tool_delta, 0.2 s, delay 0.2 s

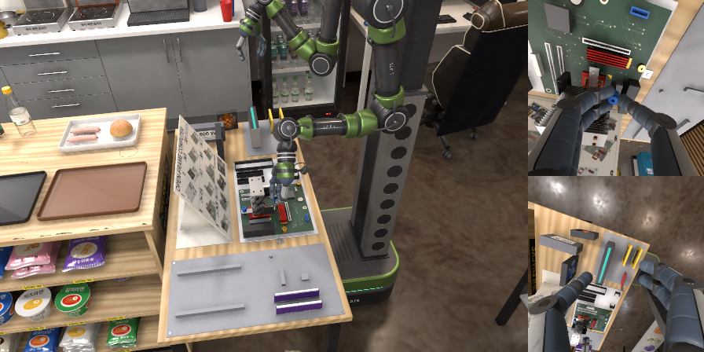R -81 723 1608, 0 100 0, 86 0 51, 65, tips 0 -42 145, 12 40 146, -12 40 146. L 5 946 976, -24 97 -7, 27 -1 -96, 4, tips 0 10 144, 12 -11 146, -12 -11 147. Base. Camera 1068, -3 65 76, 100 4 0

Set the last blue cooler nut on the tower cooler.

R500500500500500500501t500500500i500500500m500500500 L509453539501501497496t500490496i500510495m500511496 B500500500
